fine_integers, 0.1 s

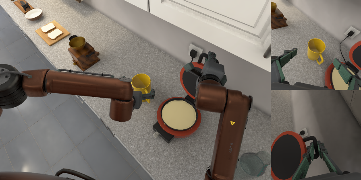R 654 -486 338, 91 -24 -34, 27 -27 92, 15. L 612 -176 189, 74 -9 -66, -13 -99 0, 138. Camera 134 -278 882, 56 13 -82, 5 -99 -12
65394,-48636,33782,17374,10828,9863,1511,61212,-17572,18865,28155,-1809,12660,13798

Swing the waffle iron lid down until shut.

62302,-45564,34028,18224,11076,9707,941,61150,-17519,18902,28132,-1798,12650,13800
